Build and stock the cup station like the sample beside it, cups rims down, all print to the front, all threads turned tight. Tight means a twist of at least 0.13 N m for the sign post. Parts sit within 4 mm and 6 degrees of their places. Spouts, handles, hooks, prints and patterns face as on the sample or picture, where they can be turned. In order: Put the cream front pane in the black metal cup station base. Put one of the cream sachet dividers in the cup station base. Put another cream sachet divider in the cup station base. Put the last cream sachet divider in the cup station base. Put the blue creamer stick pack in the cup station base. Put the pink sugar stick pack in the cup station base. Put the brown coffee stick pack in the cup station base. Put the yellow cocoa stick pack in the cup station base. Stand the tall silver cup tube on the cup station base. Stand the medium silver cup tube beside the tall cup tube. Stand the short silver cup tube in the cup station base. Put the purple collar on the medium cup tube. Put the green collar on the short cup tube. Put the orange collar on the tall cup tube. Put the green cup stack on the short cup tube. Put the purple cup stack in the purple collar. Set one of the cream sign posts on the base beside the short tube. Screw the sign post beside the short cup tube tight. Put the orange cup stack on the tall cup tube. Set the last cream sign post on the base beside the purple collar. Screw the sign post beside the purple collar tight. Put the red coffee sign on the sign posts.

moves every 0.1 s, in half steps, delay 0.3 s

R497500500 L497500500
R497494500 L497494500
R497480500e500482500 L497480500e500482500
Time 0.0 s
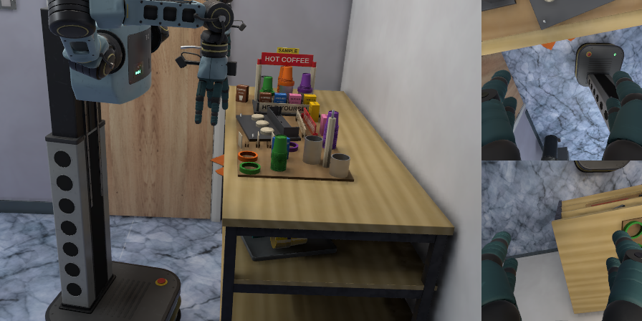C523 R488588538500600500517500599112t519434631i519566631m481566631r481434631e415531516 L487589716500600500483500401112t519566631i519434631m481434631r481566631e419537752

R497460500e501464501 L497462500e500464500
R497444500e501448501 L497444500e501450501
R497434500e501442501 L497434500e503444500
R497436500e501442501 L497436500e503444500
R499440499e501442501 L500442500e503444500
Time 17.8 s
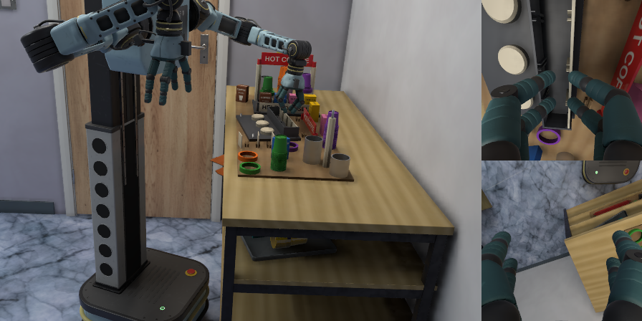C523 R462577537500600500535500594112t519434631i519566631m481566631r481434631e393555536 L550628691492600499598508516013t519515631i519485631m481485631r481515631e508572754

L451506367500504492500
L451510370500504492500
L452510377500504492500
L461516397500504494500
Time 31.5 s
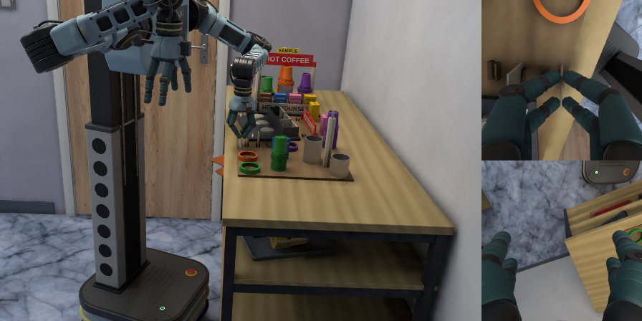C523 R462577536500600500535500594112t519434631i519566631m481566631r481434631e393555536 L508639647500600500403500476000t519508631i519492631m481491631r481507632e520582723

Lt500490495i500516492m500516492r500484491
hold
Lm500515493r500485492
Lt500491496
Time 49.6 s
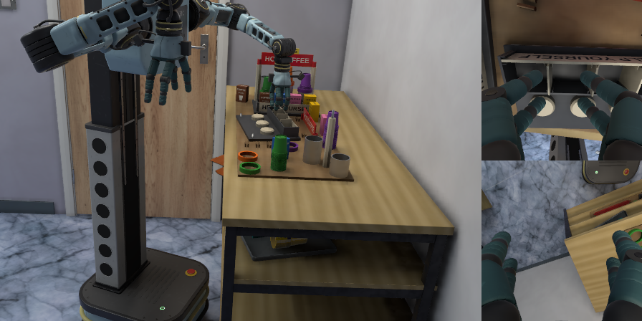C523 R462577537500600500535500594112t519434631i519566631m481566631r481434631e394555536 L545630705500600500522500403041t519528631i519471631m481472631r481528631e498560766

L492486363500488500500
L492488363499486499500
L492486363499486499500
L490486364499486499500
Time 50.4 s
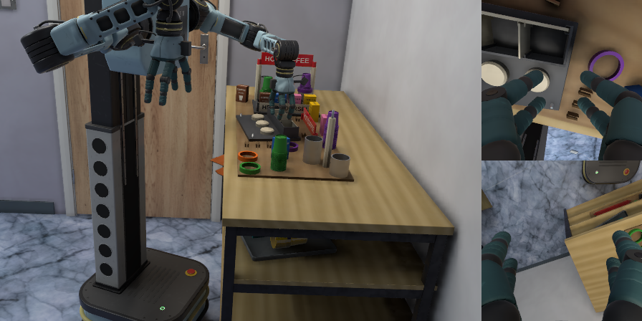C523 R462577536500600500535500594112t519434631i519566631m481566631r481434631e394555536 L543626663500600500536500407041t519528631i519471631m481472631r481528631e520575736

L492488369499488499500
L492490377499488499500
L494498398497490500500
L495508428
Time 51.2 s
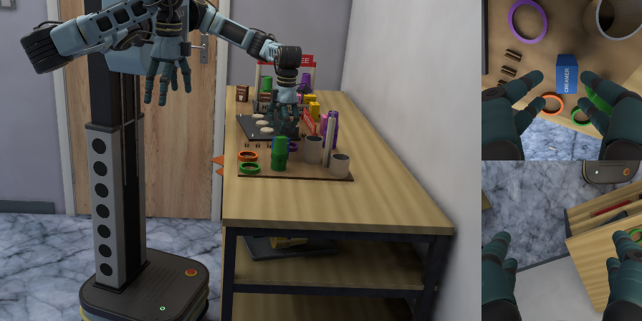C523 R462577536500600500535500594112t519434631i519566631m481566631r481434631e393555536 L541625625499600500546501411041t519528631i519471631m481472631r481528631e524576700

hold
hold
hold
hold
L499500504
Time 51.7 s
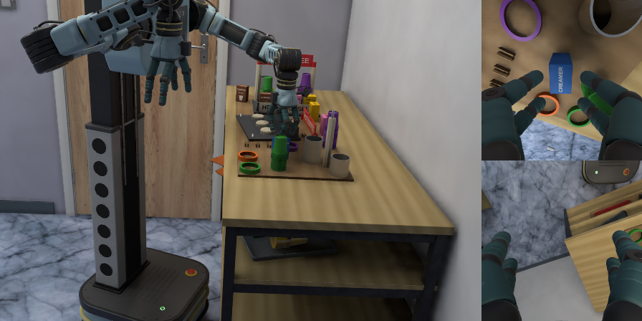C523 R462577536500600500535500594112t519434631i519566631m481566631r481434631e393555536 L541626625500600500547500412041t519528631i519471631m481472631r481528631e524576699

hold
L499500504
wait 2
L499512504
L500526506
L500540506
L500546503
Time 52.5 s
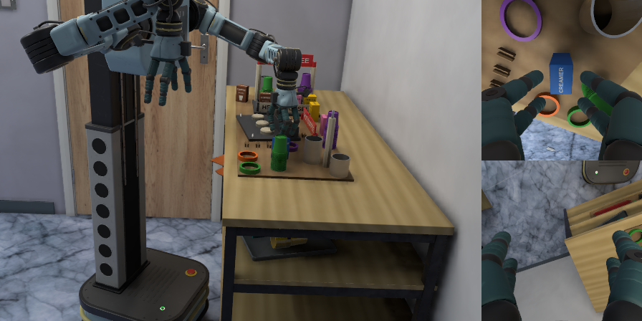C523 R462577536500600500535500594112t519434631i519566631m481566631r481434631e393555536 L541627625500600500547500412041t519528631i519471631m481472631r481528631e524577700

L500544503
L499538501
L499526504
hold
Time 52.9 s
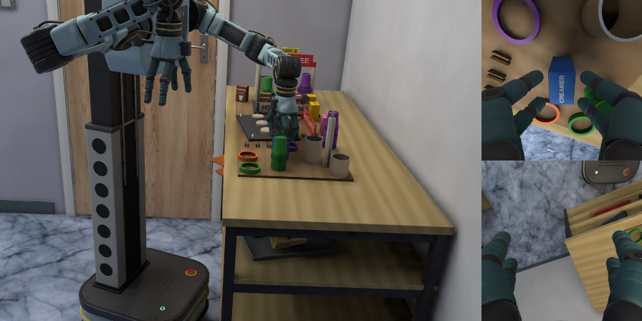C523 R462577536500600500535500594112t519434631i519566631m481566631r481434631e393555536 L541634625500600500547500412041t519528631i519471631m481472631r481528631e523579700

hold
hold
hold
Lt500495500i500505500m500506500r500495500
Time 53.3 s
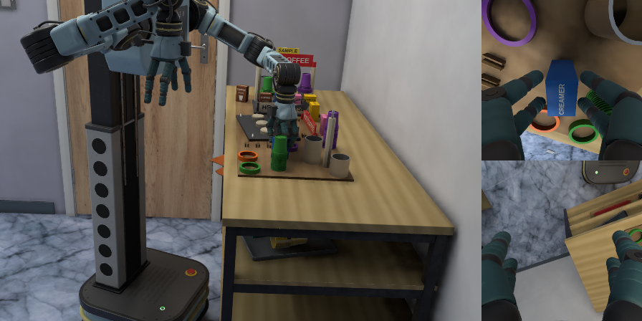C523 R462577536500600500535500594112t519434631i519566631m481566631r481434631e393555536 L541637625500600500547500412041t519528631i519471631m481472631r481528631e522580700

hold
Lt500495500i500505500m500506500r500495500
Lt500495500i500505500m500506500r500495500
Lt500495500i500505500m500506500r500495500
Lt500499499i500502499m500503499r500498499
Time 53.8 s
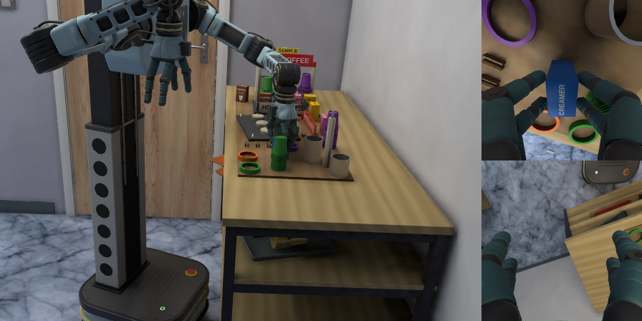C523 R462577536500600500535500594112t519434631i519566631m481566631r481434631e393555536 L541637625500600500547500412032t519524631i519476631m481477631r481524631e522580700

Lt500496499i500507498m500507498r500493498
Lt500493497i500512496m500512495r500488496
Lt500491498i500514496m500514495r500486496
hold
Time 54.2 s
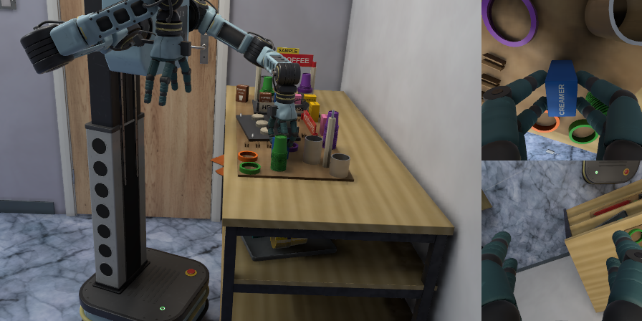C523 R462577536500600500535500594112t519434631i519566631m481566631r481434631e393555536 L541637625500600500547500412029t519522631i519477631m481478632r481523631e522580700

Lt500492498r500486496
hold
hold
L499482504
L499464507499496499500
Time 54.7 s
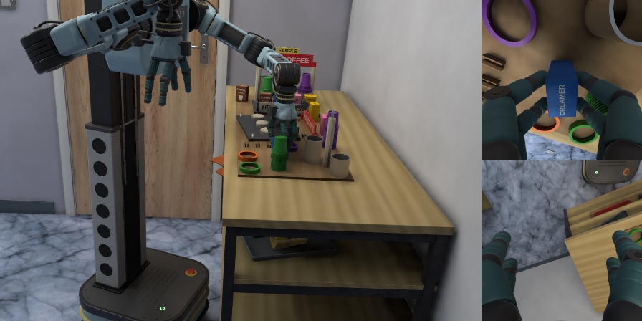C523 R462577536500600500535500594112t519434631i519566631m481566631r481434631e393555536 L541637625500600500547500412027t519522631i519478631m481479631r481522631e522580700

L502444527499486499500
L503434548500476500500
L506440571500466500500
L508452583500458500500
L509470590501454501500
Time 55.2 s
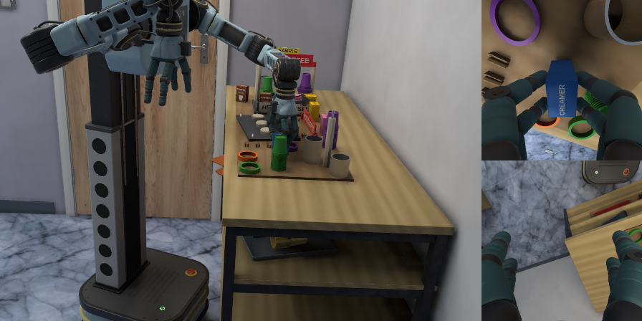C523 R462577536500600500535500594112t519434631i519566631m481566631r481434631e393555536 L541631627501600499550499414027t519522631i519478631m481479631r481522631e523578703

L509480593501452501500
L511486595501450501500
L508486595501450501500
L508486595501452501500
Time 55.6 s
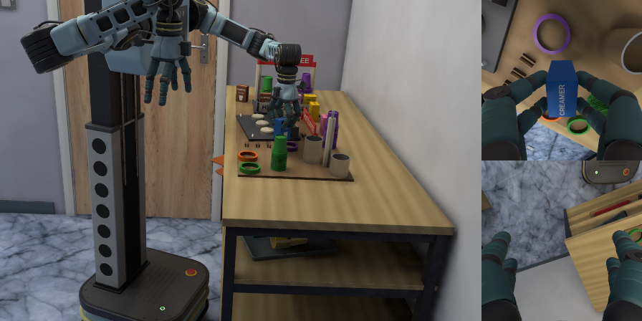C523 R462577536500600500535500594112t519434631i519566631m481566631r481434631e393555536 L543624640501600499569499427027t519522631i519478631m481479631r481522631e524577716

L508488595501452501500
L509488593500452500500
L509488593500452500500
L509486593500452500500
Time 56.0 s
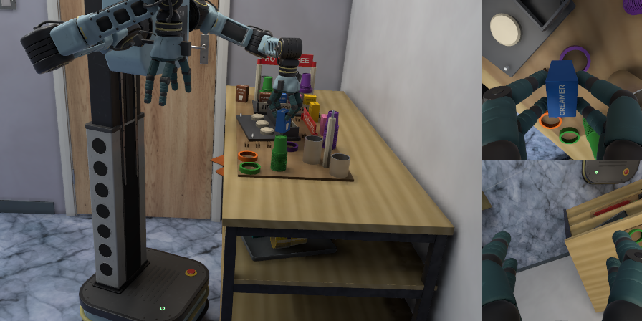C523 R462577536500600500535500594112t519434631i519566631m481566631r481434631e393555536 L545621655501600500586499449027t519522631i519478631m481479631r481522631e521576730

L509486593501452501500
L509486593501452501500
L509488593501452501500
L509488590500452500500
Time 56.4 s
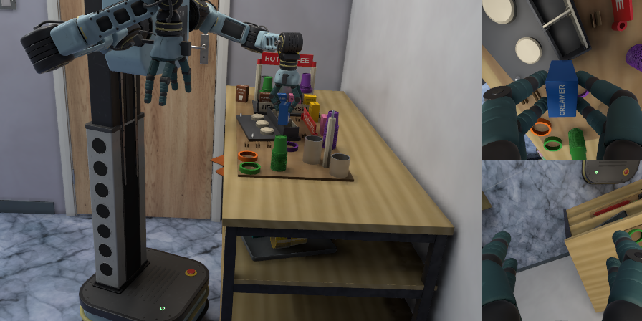C523 R462577536500600500535500594112t519434631i519566631m481566631r481434631e393555536 L547620670501600499597499475027t519522631i519478631m481479631r481522631e517574743

L509492588500454500500
L508502572500464500500
L505512552501474501500
L502512530
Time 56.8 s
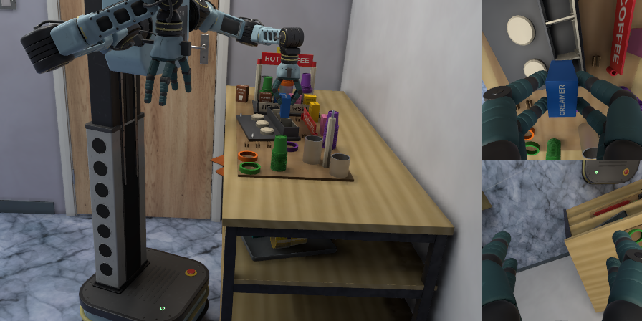C523 R462577536500600500535500594112t519434631i519566631m481566631r481434631e393555536 L548618685500600499600500502027t519522631i519478631m481479631r481522631e510569754

hold
L499502504501498499500
hold
hold
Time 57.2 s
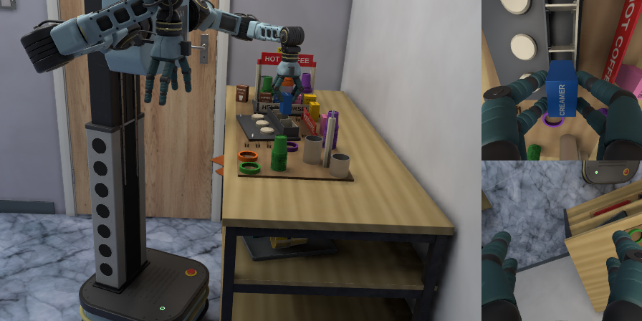C523 R462577537500600500535500594112t519434631i519566631m481566631r481434631e394555536 L550619694500600500599500517027t519522631i519478631m481479631r481522631e507567757

hold
hold
hold
L497498500
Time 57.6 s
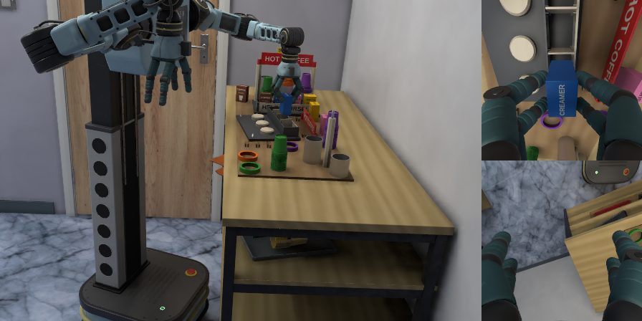C523 R462577536500600500535500594112t519434631i519566631m481566631r481434631e394555536 L550619694500600500598499517027t519522631i519478631m481479631r481522631e507567758

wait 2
L497514500500502500500
L496532499
L497546500
L497552500
L497554500
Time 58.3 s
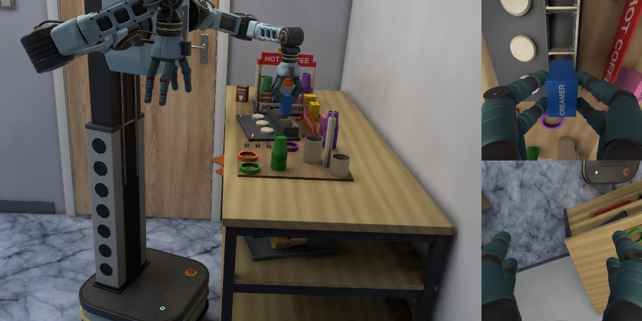C523 R462577536500600500535500594112t519434631i519566631m481566631r481434631e394555536 L549620693500600500599500517027t519522631i519478631m481479631r481522631e507568757

L496554501
L497544503
L499530501
L499518501
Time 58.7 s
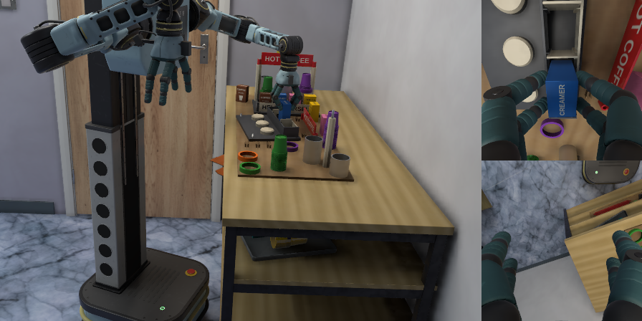C523 R462577536500600500535500594112t519434631i519566631m481566631r481434631e394555536 L549629693500600501599500516027t519522631i519478631m481479631r481522631e507571757

hold
hold
hold
Lt500496499i500506498m500507498r500493498
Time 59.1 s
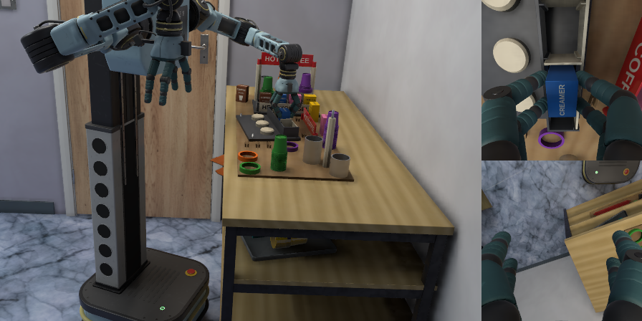C523 R462577536500600500535500594112t519434631i519566631m481566631r481434631e394555536 L549634693500600500599500516027t519522631i519478631m481479631r481522631e506572756

Lt500499500i500499500m500499500r500499500
Lt500502500i500498500m500498500r500502500
Lt500504500i500496500m500496500r500504500
Lt500506500i500495500m500494500r500506500
Lt500505500
Lm500497500r500502500
Lt500501500i500499500
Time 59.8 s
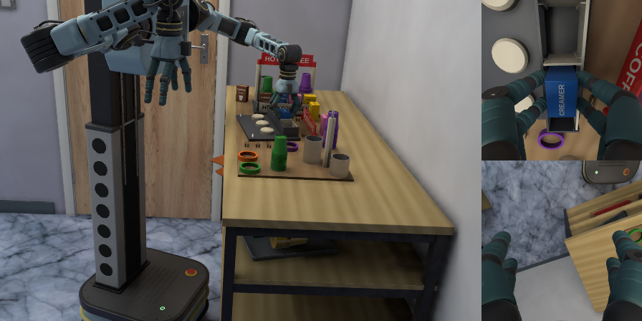C523 R462577536500600500535500594112t519434631i519566631m481566631r481434631e394555536 L549635693500600501599500516034t519525631i519475631m481476631r481525631e506572756

L499490501
L499476501
L501454501500502500500
L508430500
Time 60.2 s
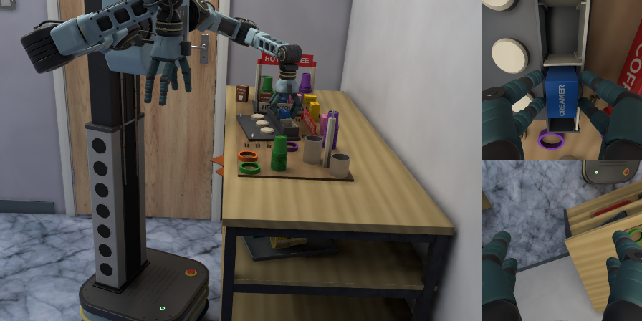C523 R462577536500600500535500594112t519434631i519566631m481566631r481434631e394555536 L549634693500600501599500516041t519528631i519472631m481472631r481528631e506572757

L531422500500504500500
L565432497500508500500
L595452495500512500500
L616472493500514500500
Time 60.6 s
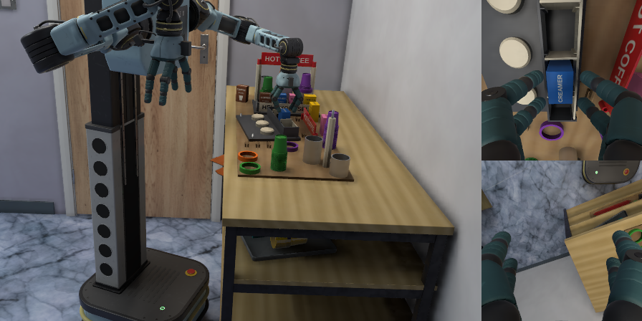C523 R462577537500600500535500594112t519434631i519566631m481566631r481434631e394555536 L551625693501600500599499515041t519528631i519472631m481472631r481528631e508570756

L624486493500514500500
L629492495499514499500
L619504493499514499500
L600522495500512497500
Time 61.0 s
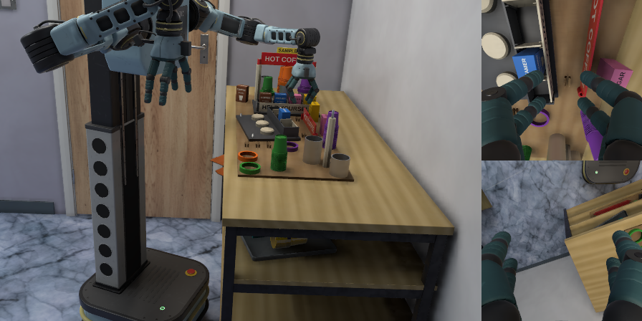C523 R463577536500600500535500594112t519434631i519566631m481566631r481434631e394555536 L568619692499600500600501508041t519528631i519472631m481472631r481528631e515571747

L571538497
L540544500501504496500
L517536500
L504522501
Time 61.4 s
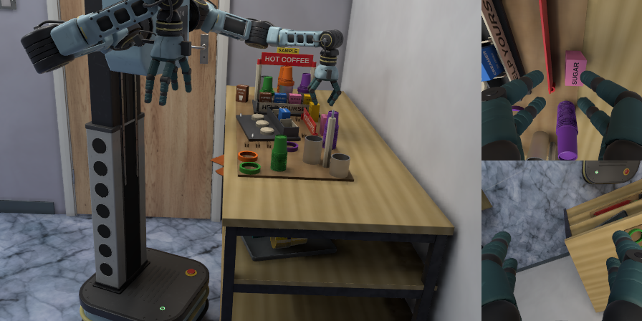C523 R463577536500600500535500594112t519434631i519566631m481566631r481434631e393555536 L587622691499600500600501501041t519528631i519472631m481472631r481528631e522570733

L500510503
hold
hold
hold
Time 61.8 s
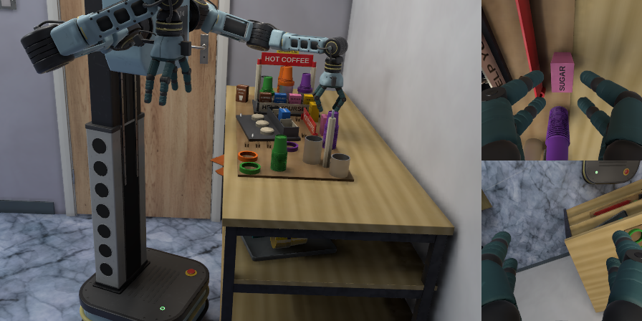C523 R462577536500600500535500594112t519434631i519566631m481566631r481434631e393555536 L588626691500600500600500501041t519528631i519472631m481472631r481528631e523571731

L499514504
L499528504
L499542504
L499546501500502500500
L499544501
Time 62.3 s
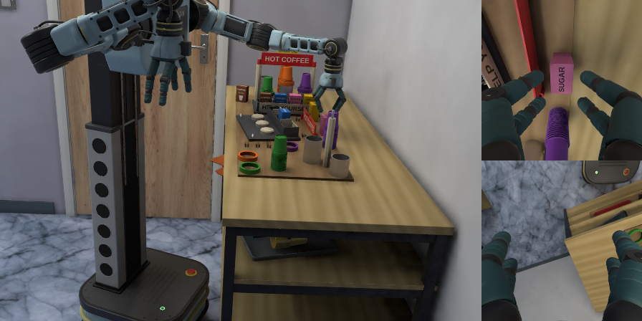C523 R462577536500600500535500594112t519434631i519566631m481566631r481434631e393555536 L588627691500600500600500501041t519528631i519472631m481472631r481528631e523572731

L497538500
L499526501
hold
hold
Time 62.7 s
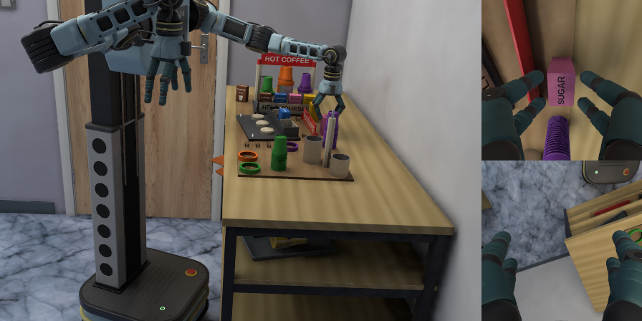C523 R462577536500600500535500594112t519434631i519566631m481566631r481434631e393555536 L589635691500600500600500500041t519528631i519472631m481472631r481528631e522574729

hold
hold
Lt500495500i500505500m500505500r500495500
hold
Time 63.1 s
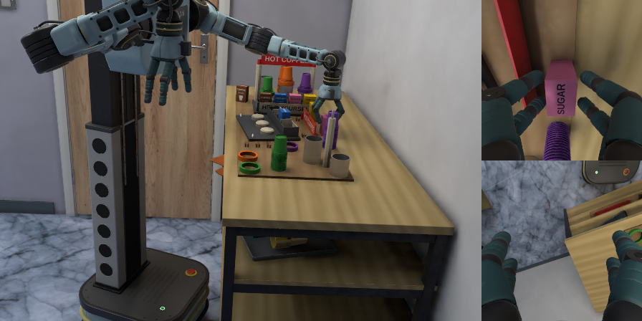C523 R462577536500600500535500594112t519434631i519566631m481566631r481434631e393555536 L589637691500600500600500500041t519528631i519472631m481472631r481528631e522575729

Lt500495500i500505500m500505500r500495500
Lt500495500i500505500m500505500r500495500
Lt500495500i500505500m500505500r500495500
Lt500499499i500502499m500502499r500498499
Lt500496499i500507498m500507498r500493498
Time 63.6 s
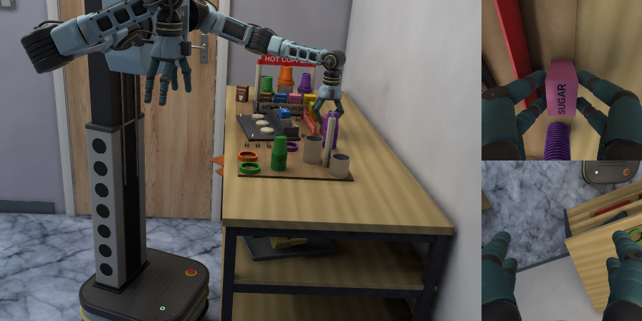C523 R462577536500600500535500594112t519434631i519566631m481566631r481434631e393555536 L589637691500600500600500500030t519522631i519477631m481477631r481523631e522575729

Lt500493497i500512496m500512496r500488496
Lt500491498i500514496m500514496r500486496
Lr500487496
Lm500513496
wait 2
L496480501
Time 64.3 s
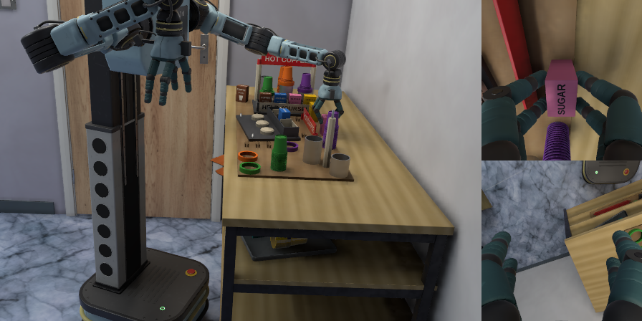C523 R462577536500600500535500594112t519434631i519566631m481566631r481434631e393555536 L589637691500600500600500500027t519521631i519478631m481478631r481522631e522575729

L494460503
L486428506500498500500
L472404512500496500500
L448396522500494500500
L422402533499492501500
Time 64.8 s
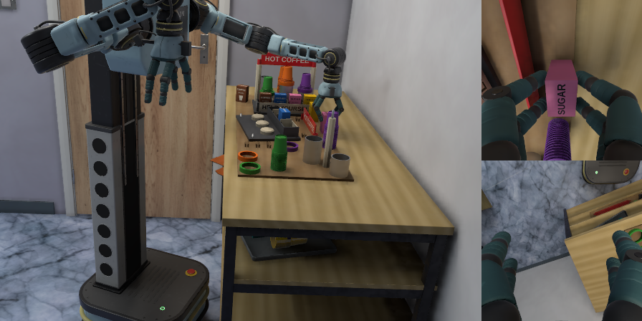C523 R463577536500600500535500594112t519434631i519566631m481566631r481434631e393555536 L588630691500600500600500500027t519521631i519478631m481478631r481522631e522573731

L399420543500488503500
L383440550500486503500
L372462553500484503500
L366484556500484503500
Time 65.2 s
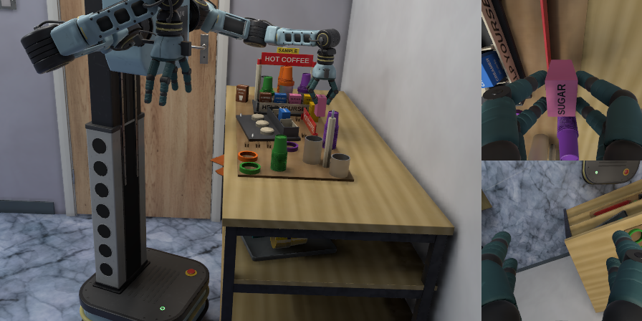C523 R462577536500600500535500594112t519434631i519566631m481566631r481434631e393555536 L578616695501600500600499504027t519521631i519478631m481478631r481522631e518569744

L372508553500486503500
L386528548500488503500
L417542533
L451544519499494504500
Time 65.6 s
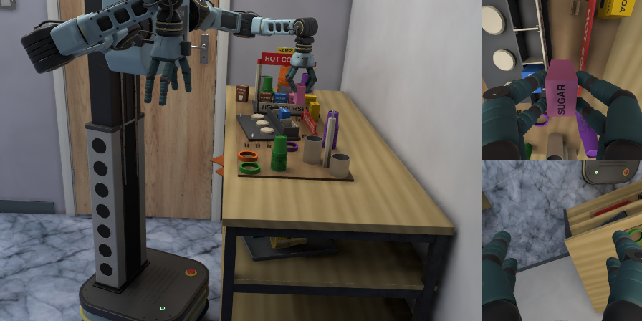C523 R462577537500600500535500594112t519434631i519566631m481566631r481434631e393555536 L557612704502600500599498513027t519521631i519478631m481478631r481522631e505563761

L476532507
L492516503500498503500
L496506501
hold
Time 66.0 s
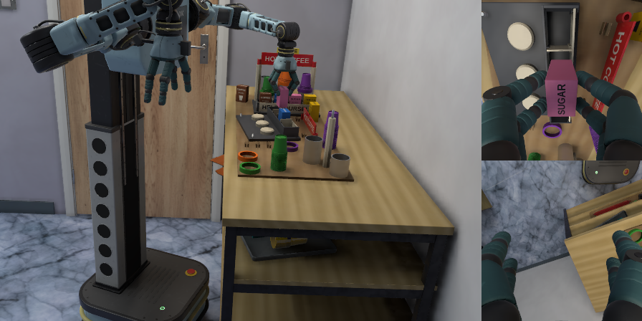C523 R462577537500600500535500594112t519434631i519566631m481566631r481434631e394555536 L547619709500600500599500517027t519521631i519478631m481478631r481522631e498559767

hold
hold
L499514501
L499530501
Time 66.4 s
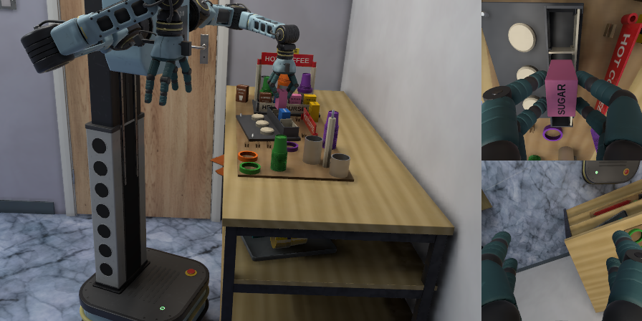C523 R462577537500600500535500594112t519434631i519566631m481566631r481434631e394555536 L547619709500600500598500517027t519521631i519478631m481478631r481522631e498559767

L499546501501502499500
L497552500
L497554500
L499552501
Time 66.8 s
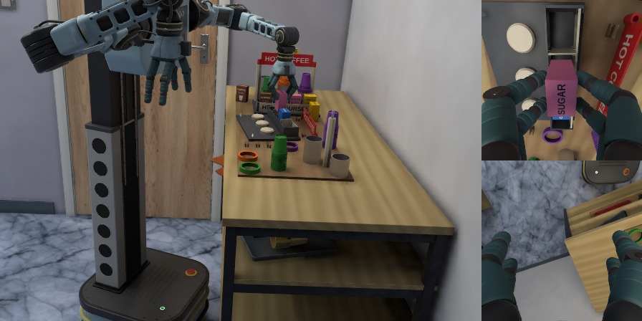C523 R462577536500600500535500594112t519434631i519566631m481566631r481434631e394555536 L547623709500600500599500517027t519521631i519478631m481478631r481522631e498560767

L499544501
L499532501
hold
hold
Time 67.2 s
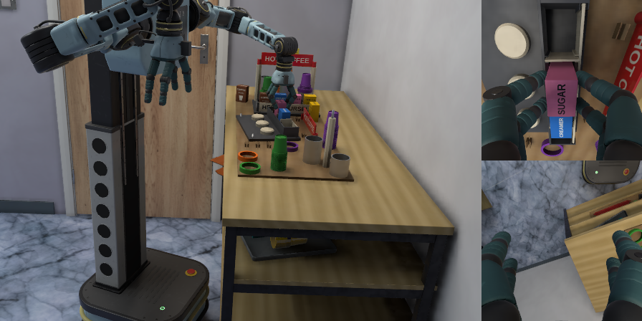C523 R462577537500600500535500594112t519434631i519566631m481566631r481434631e394555536 L547632709500600501599500517027t519521631i519478631m481478631r481522631e498562766

hold
L497500500
hold
hold
Lt500496499i500506498m500507498r500494498
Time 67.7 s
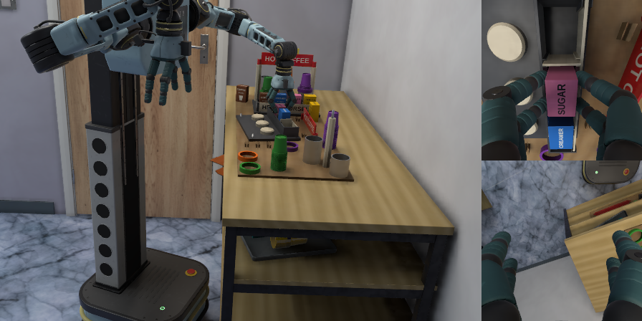C523 R462577537500600500535500594112t519434631i519566631m481566631r481434631e394555536 L547634709500600501599499517028t519522631i519477631m481478631r481522631e498563766

Lt500499500i500499500m500499500r500499500
Lt500502500i500498500m500498500r500502500
Lt500504500i500496500m500496500r500504500
Lt500507500i500494500m500494500r500507500
Lt500506500
Li500497500m500497500r500503500
Lt500501500
L499490501
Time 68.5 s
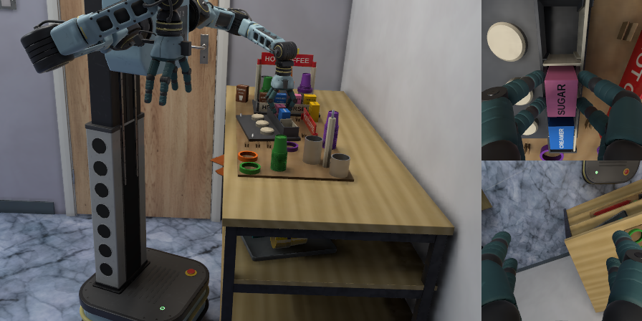C523 R462577537500600500535500594112t519434631i519566631m481566631r481434631e394555536 L547635709500600501599499517040t519528631i519472631m481472631r481528631e498563766

L497472503
L493446513500508500500
L486420528501522499500
L476408550503538500500
